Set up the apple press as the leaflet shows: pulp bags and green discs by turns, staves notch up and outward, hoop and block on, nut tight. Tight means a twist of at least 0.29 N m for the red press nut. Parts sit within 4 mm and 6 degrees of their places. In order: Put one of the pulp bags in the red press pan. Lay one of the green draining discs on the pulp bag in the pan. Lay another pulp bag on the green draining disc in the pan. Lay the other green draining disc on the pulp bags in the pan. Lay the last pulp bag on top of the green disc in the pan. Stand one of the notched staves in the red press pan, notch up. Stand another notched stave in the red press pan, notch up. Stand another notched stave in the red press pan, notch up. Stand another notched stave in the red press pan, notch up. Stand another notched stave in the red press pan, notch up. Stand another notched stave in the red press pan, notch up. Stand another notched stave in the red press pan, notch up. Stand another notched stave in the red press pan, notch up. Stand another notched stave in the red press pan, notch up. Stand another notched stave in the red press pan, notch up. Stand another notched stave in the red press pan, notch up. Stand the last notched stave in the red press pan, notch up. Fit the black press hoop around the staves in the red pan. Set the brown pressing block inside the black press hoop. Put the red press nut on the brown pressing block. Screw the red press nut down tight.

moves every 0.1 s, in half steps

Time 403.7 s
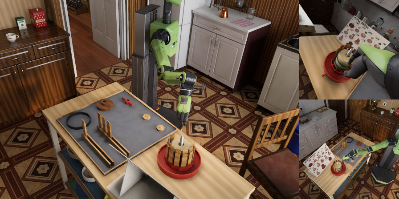C536 R550721511509599493464496407015t515526625i515567626m507544574r490540566e531703602

B500500417
B500500420
B500500424
R502498502 B499500430
B499500436
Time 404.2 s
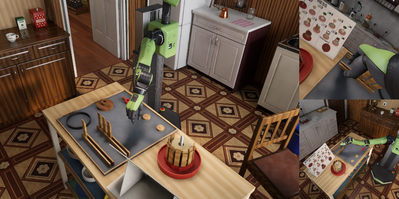C536 R487721514506599490439496421015t515526625i515567626m507544574r490540566e494703607

B500499445
R502500502 B500499454
B500499464
R504500501 B500499476
R504498501 B500499487
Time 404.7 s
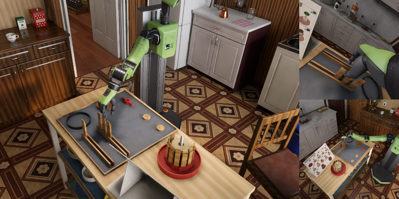C536 R456721522505599489428496431015t515526625i515567626m507544574r490540566e476703613

R506500499
hold
hold
hold
B500500500
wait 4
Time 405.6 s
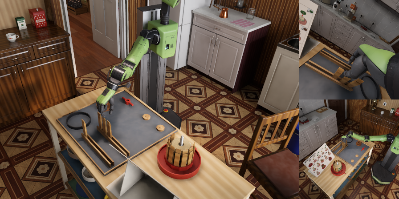C536 R453721523505599489427496431015t515526625i515567626m507544574r490540566e475703614

R507522492500502498500
R512544487
R512556487500504498500
R507554492
R504548497500504500500
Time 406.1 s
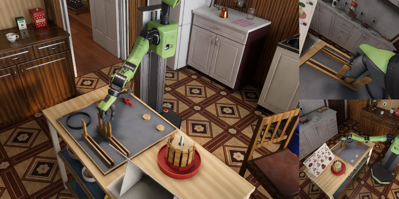C536 R455731521506599489426497433015t515526625i515567626m507544574r490540566e477706614

R500542500500504500500
R500524500
hold
hold
Rt500506500i500494500
